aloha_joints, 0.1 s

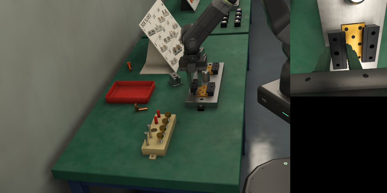R joints 25 34 103 0 44 -77, 404 -230 67, 0 0 -100, -79 62 0, 30. Torso joints 472. Base. Camera 1015 976 830, -26 -82 -51, -91 38 -15
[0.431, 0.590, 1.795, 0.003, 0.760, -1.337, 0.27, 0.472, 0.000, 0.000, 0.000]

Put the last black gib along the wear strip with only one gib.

[0.428, 0.589, 1.797, -0.002, 0.756, -1.335, 0.00, 0.472, 0.000, 0.000, 0.000]
